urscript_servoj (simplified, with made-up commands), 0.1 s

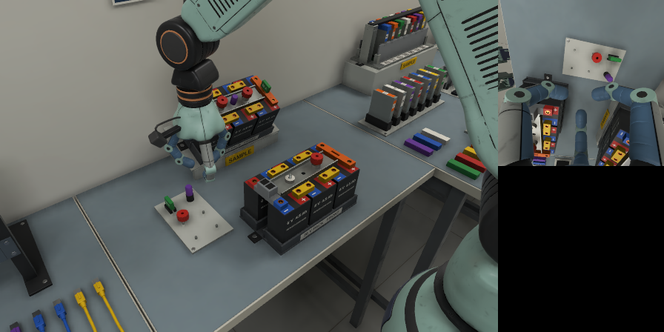R joints -18 22 102 -3 50 43, 455 146 151, 0 -1 -100, 92 -39 0, 37, tips 0 -29 133, 22 13 133, -22 13 133. Torso joints 289. Base. Camera -11 444 584, 59 -52 -62, -67 -74 -1
servoj([-0.3118, 0.3753, 1.7837, -0.0561, 0.8668, 0.7436])
rq_move(188)
set_thumb([0.000, -0.029, 0.133])
set_index([0.022, 0.013, 0.133])
set_middle([-0.022, 0.013, 0.133])
set_torso([0.289])
set_base([0.000, 0.000, 0.0000])

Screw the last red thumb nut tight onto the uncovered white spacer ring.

servoj([-0.3273, 0.4097, 1.7388, -0.0579, 0.8768, 0.4980])
rq_move(189)
set_thumb([0.000, -0.026, 0.132])
set_index([0.023, 0.013, 0.133])
